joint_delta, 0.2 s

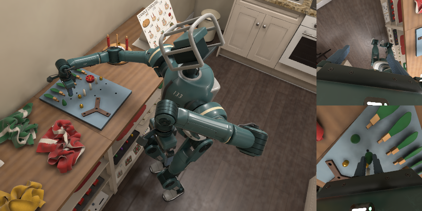R joints 62 47 -49 65 -116 99 -1, 550 -417 78, 1 -1 -100, 18 -98 1, 20. L joints -5 133 38 98 -41 106 -147, 333 304 448, 0 0 -100, 0 -100 0, 110. Torso joints 425. Base. Camera 581 668 1232, -32 -54 -78, -90 43 8

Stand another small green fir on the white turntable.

R490565518564537527471480 B500500500
